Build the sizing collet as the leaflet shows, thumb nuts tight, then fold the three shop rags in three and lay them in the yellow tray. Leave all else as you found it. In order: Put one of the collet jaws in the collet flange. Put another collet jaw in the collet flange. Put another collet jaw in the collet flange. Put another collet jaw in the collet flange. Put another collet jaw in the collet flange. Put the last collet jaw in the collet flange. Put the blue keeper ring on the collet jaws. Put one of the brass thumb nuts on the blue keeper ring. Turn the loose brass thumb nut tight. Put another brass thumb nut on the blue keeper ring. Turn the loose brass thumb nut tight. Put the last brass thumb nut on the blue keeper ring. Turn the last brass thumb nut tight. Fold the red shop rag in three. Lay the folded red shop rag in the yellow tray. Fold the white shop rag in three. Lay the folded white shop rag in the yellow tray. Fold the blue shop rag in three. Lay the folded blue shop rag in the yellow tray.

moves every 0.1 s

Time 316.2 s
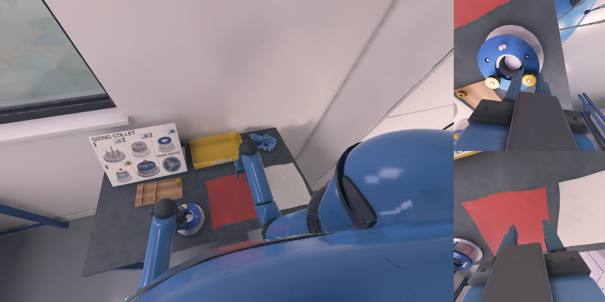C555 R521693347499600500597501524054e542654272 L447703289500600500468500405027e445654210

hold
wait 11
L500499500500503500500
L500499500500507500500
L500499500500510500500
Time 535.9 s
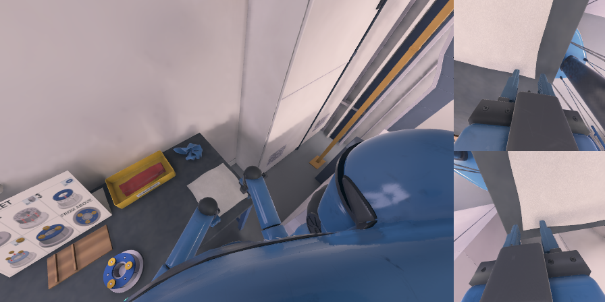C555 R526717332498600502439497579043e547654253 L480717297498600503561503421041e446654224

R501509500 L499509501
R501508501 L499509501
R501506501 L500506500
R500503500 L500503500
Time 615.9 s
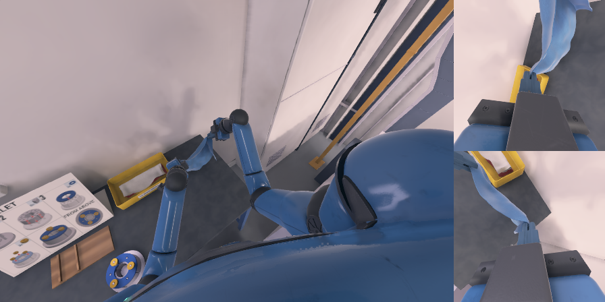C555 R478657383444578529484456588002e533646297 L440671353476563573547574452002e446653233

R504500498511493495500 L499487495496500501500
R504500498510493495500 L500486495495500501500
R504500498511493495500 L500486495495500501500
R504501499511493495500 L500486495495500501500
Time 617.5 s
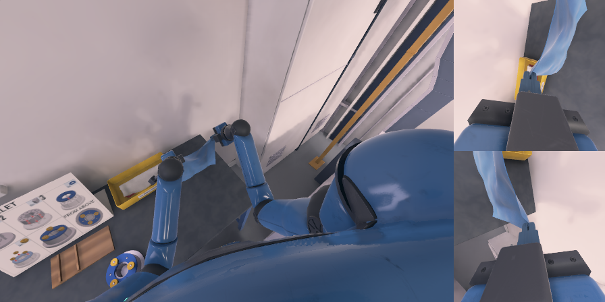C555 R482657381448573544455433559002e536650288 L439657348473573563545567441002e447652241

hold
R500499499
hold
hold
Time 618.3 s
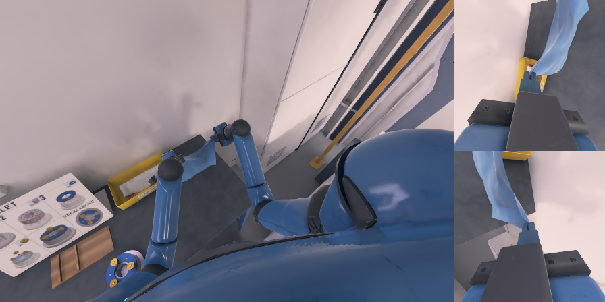C555 R482657381448573544455433559002e536650287 L439657348473573563545567441002e447652241

R499505503 L497505502499500499500
R498509505499501498500 L495509502498500499500
R499513507499501497500 L495513502497500499500
R502513502499501498500 L498513498497500499500
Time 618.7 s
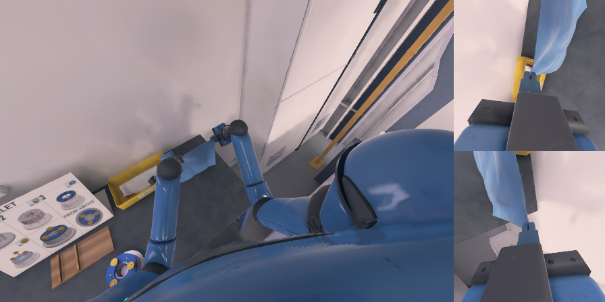C555 R482662383451576544453435560002e535650289 L437662349474575560546565439002e447652242

R506512495498501498500 L503511493498500499500
R509509490 L508509488499500499500
R511506487499500499500 L510507486499500499500
R511506486499500499500 L510506486498500499500
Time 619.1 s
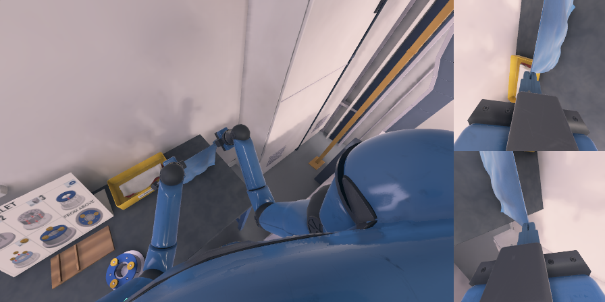C555 R485666379453577542453437562002e537651285 L441666344475577559547563438002e447653238

R510508487498500499500 L510507486498500499500
R510509487498500498500 L509508487498500498500
R510509488498500498500 L509509488497500498500
R510509488498500498500 L509509488497500498500
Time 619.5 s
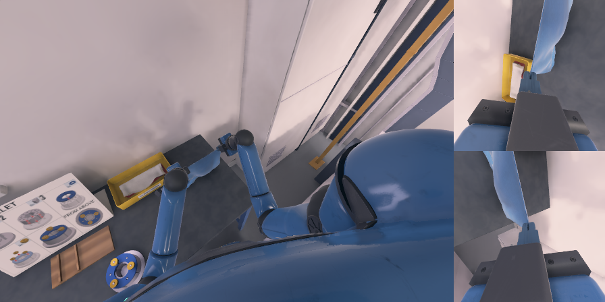C555 R490670373455580540451440564002e539652279 L445670339477580556549559436002e447653233

R509509488498500498500 L509510487497500498500
R509511487497500498500 L510511487497500498500
R509511488497500497500 L509511488497500498500
R509511489497500497500 L508511488497500498500
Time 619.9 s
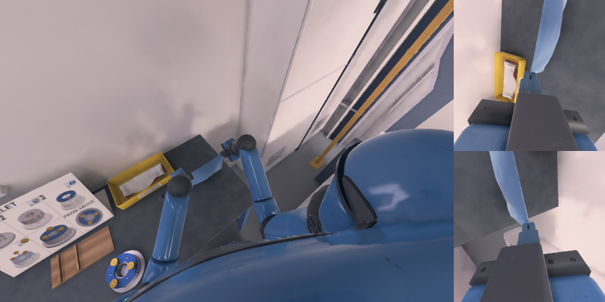C555 R494675368458583537449445566002e540653275 L449675333479583553550555433002e447654229

R509511489497500498500 L509511488497500497500
R509512489497500498500 L509511489497500497500
R509512488497500497500 L508512489497500498500
R509512489497500497500 L508512488497500498500
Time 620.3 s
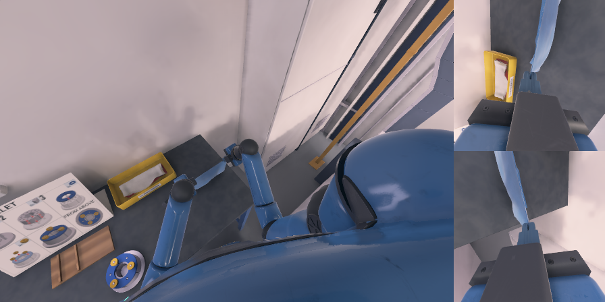C555 R498680362460586533448450569002e542654271 L453680328482585549552550431002e446654225

R509512489497500497500 L508512488496500497500
R509513489497500497500 L508512489496500497500
R508513490496500497500 L508513490496500497500
R508513490496500497500 L508513489496500497500
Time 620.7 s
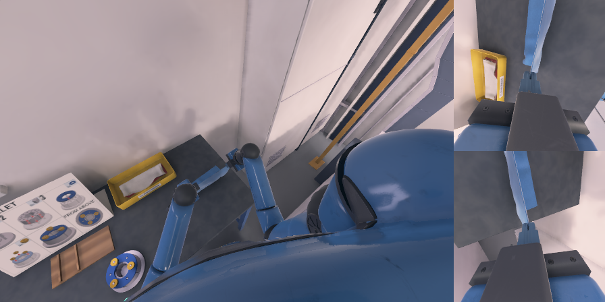C555 R502686358464589528446456571002e543654267 L457686323486589544555544429002e446654223

R508513490496500497500 L508513489496500497500
R508513489497500497500 L508513489497500498500
R508513489497500497500 L508512489497500498500
R508512489496500497500 L508512489496500497500
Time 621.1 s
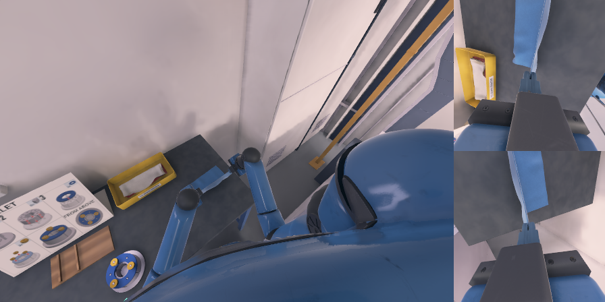C555 R505692353468592523444462574002e544654264 L460691318490591540556538427002e445654220

R508512490496500497500 L507512490496500497500
R506509493 L505509493497500498500
R504505496499500499500 L503505496
R502502498 L502502497499500499500
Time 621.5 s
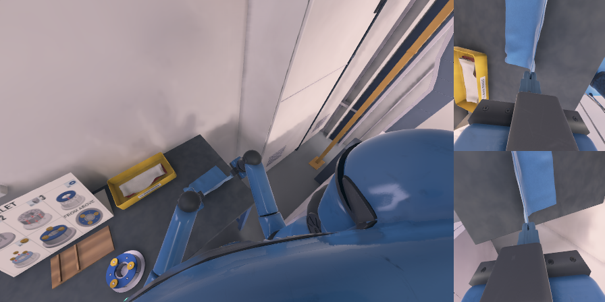C555 R507695350470593520443466575002e544654262 L462695316492593536557534425002e445654219

hold
R500500500
L499500500
hold
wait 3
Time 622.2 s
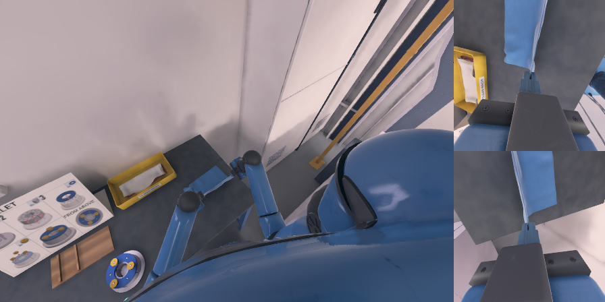C555 R507695350470593520443466575002e544654262 L462695316492593536557534425002e444654219

R501501499 L501501498
R502503497499500499500 L502503497
R504507494 L504507494499500499500
R506509492499500499500 L505509492
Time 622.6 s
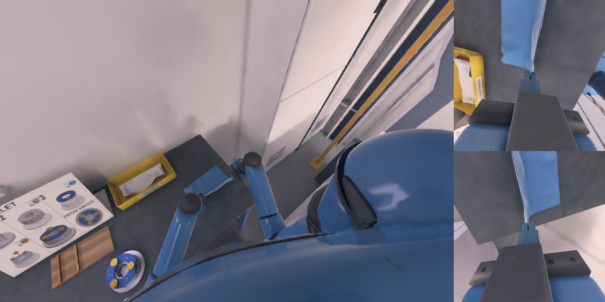C555 R509698348471594519443467575002e545654261 L464697314493593535557533425002e444654218

R506510491498500499500 L505510491499500499500
R506510491498500499500 L506510491498500499500
R506511491498500499500 L506511491498500499500
R506511492499500498500 L506511492
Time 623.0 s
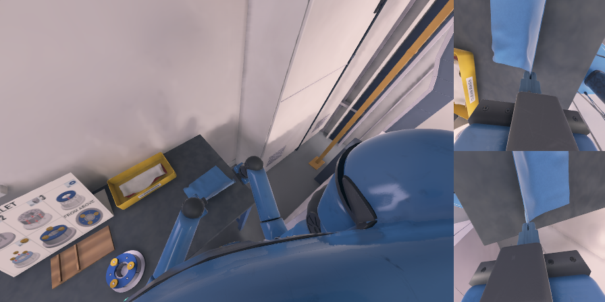C555 R511702345472594517442469576002e545654258 L466701311494594534558531424002e443654216

R506510492499500498500 L505511492499500499500
R506510491498500499500 L505510491498500498500
R506510491498500499500 L506510491
R506509491 L506510491499500499500
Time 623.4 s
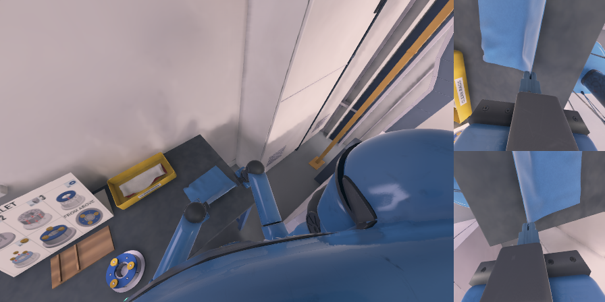C555 R514707340474595514442473576002e546654254 L469707306496595532558528424002e442654214

R506509491499500499500 L506509490499500499500
R506510490 L506509490498500499500
R506509491499500499500 L506509491
R506509491499500499500 L506509491499500499500
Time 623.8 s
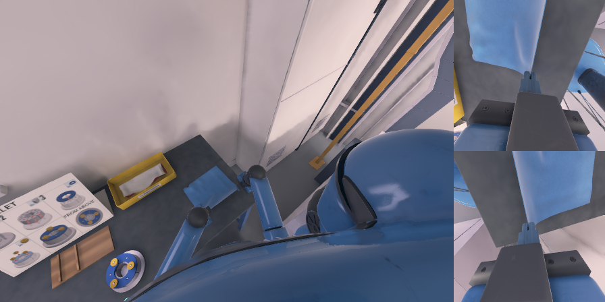C555 R516711337475596513441474577002e547654251 L471711303496595530559526423002e441654212

R506509490499500499500 L506509490
R507509490499500499500 L506510490499500499500
R507509490499500499500 L507509490
R507509490 L507508490499500499500
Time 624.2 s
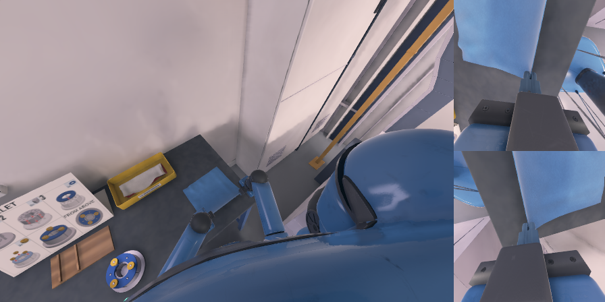C555 R519715332476596512441476577002e547653247 L474715298497596529559525423002e440654210

R507508490 L506508490
R507507490 L507508490
R507507490 L507507490
R507507491 L507506490
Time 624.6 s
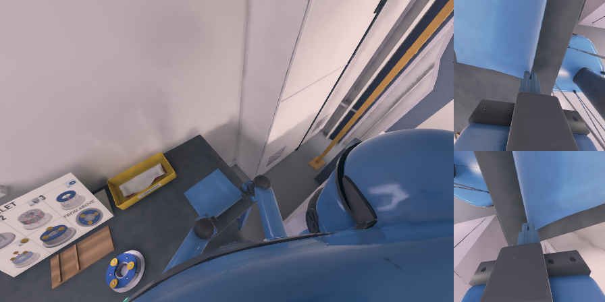C555 R522719327476596512441476577002e547652242 L478719293498596529559524423002e438653209

R505505493 L505505492
R503502496 L503503495
R501501498
hold
L500500500
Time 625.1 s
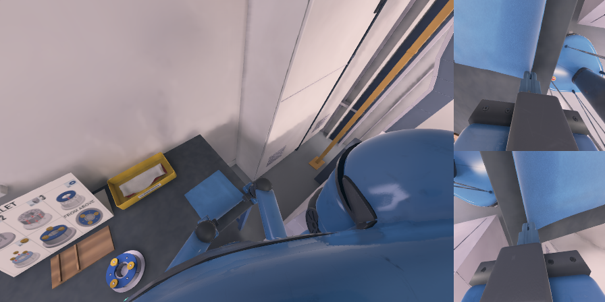C555 R524720326476596512441476577002e547652240 L479720292498596529559524423002e437653208

hold
hold
R500498501499500499500 L500498501499500499500
R499496502497500498500 L499497501497500499500
R497492504495499496500 L497494503495499498500
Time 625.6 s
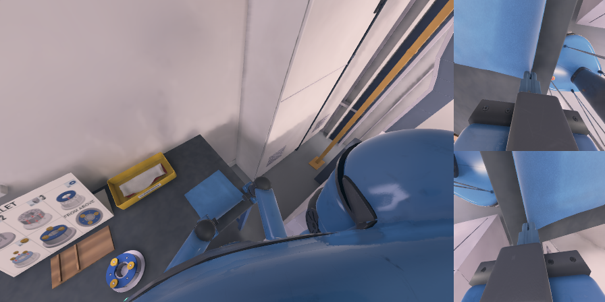C555 R523719326477597510441478578002e547652242 L479719292499596527559522423002e438653209

R495490506494498495500 L496492505493499496500
R494490507494499494500 L495492506493498495500
R493491508494499494500 L494493506493498495500
R492492509494498495500 L494493507493499496500
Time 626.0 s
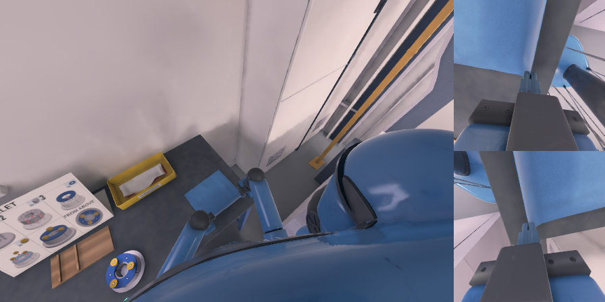C555 R521715329486599501438490578002e547654251 L476716294505598517562510422002e441654211

R492493510494499495500 L494494508493499496500
R492494510495499495500 L493496508494498496500
R491496510495499495500 L492497508494499496500
R491497510495499495500 L493497509494499497500
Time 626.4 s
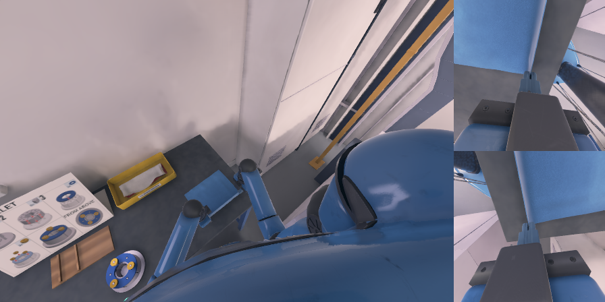C555 R518713333492599493436500577002e544654262 L474714297510599509564500423002e444654217

R491498510495499496500 L492498509495499497500
R491499511495499496500 L492499508495499496500
R491500511495499495500 L493500508494499496500
R491500510495499495500 L493501508494499497500
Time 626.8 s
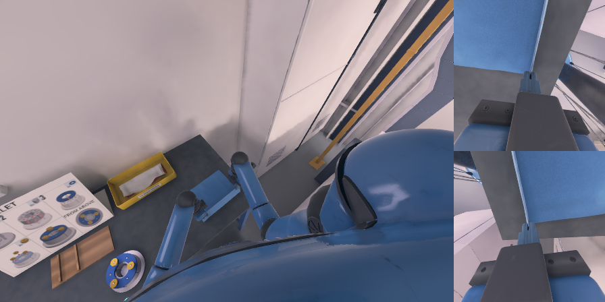C555 R513712338499599485436511576002e540654272 L470714301516599500565490424002e445654224

R491501511496500496500 L493501509495500496500
R491503511496500496500 L492502509495500496500
R491504510496500496500 L492504508495500497500
R492505509495500495500 L493505508494500497500
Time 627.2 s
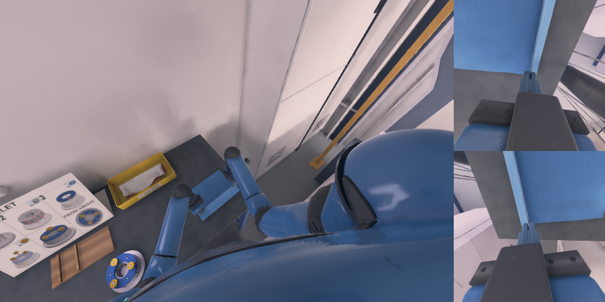C555 R509713343507597478436521574002e536652282 L467715306522597491564479426002e446654231

R492506509495500495500 L494505508494500496500
R492506509496500495500 L494505507495500496500
R493507509496499495500 L494506506495500496500
R493509508495499496500 L494507506494501496500
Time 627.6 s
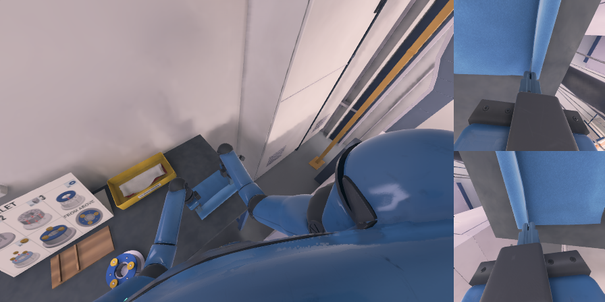C555 R505717347515594471438532572002e530648293 L464718309528594483562469428002e445652239

R494510508495500495500 L495508506494501496500
R495511507495500494500 L496510505494500496500
R495511505495500495500 L496509504494500496500
R497508503496500497500 L497506503495500497500
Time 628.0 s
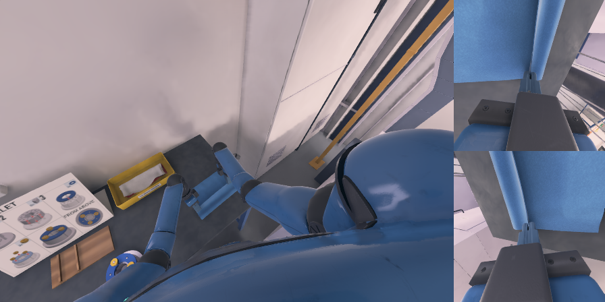C555 R503722350522590463441543569002e523641304 L462722311534590474559458431002e444650249

R499504502498500498500 L499504501497500498500
R500501500499500499500
hold
hold
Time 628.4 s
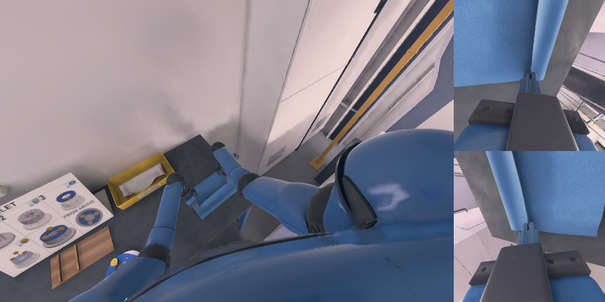C555 R503723350524589461442545568002e521638308 L462723312536589471558455432002e444649251

L500500500
hold
R499500501 L499500501500500499500
R499500501 L499500501
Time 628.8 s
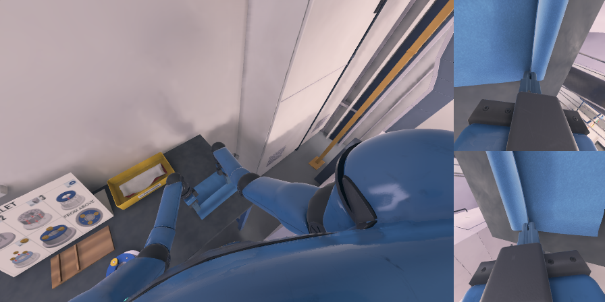C555 R502723350524589461442545568002e521638308 L461723312536589471558455432002e444649252

R499500501500500499500 L498500501
R498500502 L498500502
R498500503 L497500503
R498500503 L497500503
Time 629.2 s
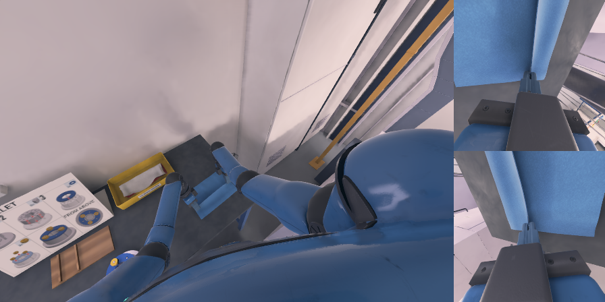C555 R502723352525589461442546568002e520637310 L460723313536589472558455432002e443648253

R498501502 L498500502
L499500501
R499499501
R500499501 L500500500
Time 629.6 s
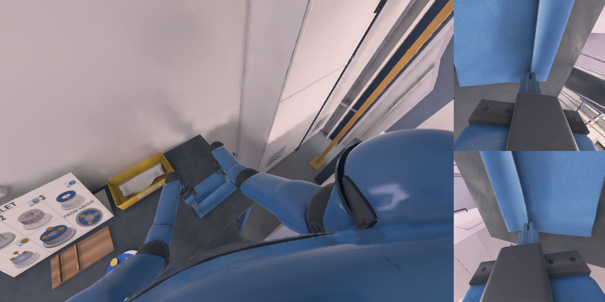C555 R501723352525589461442546568002e519635311 L460723313536589472558455432002e443648253

hold
hold
R500500500500500500539 L500500500500500500539
hold
hold
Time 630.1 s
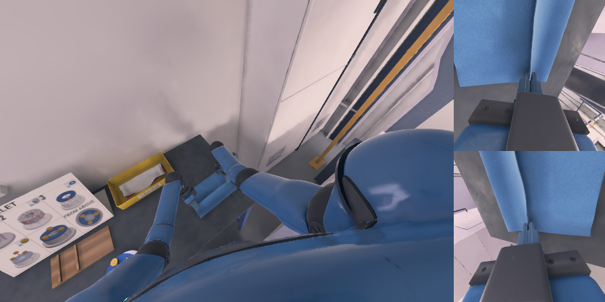C555 R501723352524589461442546568002e519635311 L460723313536589472558455432013e443648254

hold
hold
hold
hold
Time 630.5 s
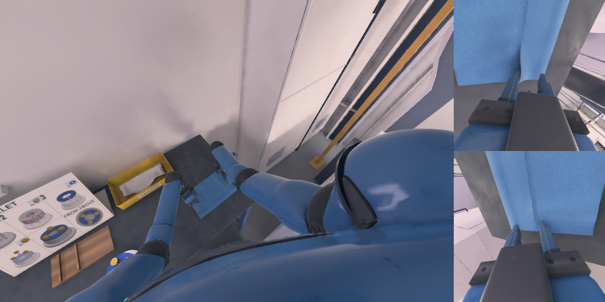C555 R501723353525589461442546568040e519635312 L460723314536589472558455432040e442648255

hold
hold
L498502502
R498501502501499501500 L498501502
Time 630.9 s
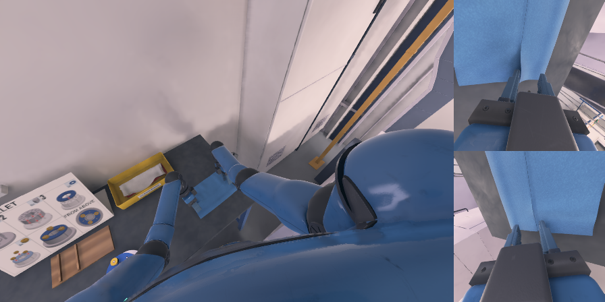C555 R501723353525589461442546568040e519635312 L460723314536589471558455432040e443648255

R498499503503499502500 L498499503501500502500
R498497502504499502500 L497497503502500504500
R498495501504499501500 L498495502503500504500
R498494501504499502500 L499494501502501504500
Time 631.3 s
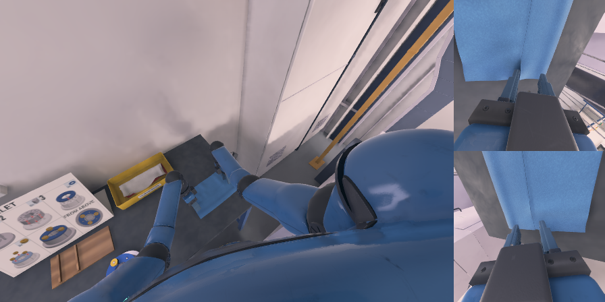C555 R501721353523591467440540569041e522639306 L459721314532591474560460431041e444649251

R499495500503499502500 L500495500501501503500
R500497499502500501500 L500497501501500502500
R500499501 L499499500
hold
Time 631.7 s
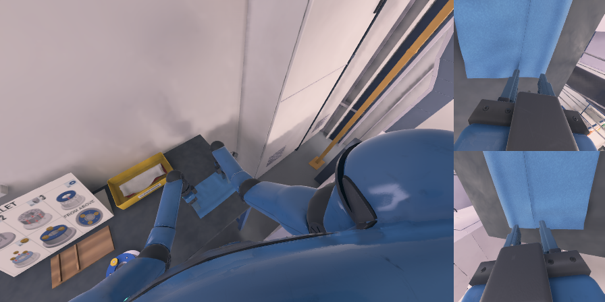C555 R500720353522593469439537570041e522641304 L459720315529592475561462430041e444649252

hold
hold
hold
R498499501502500501500 L499499502501500501500
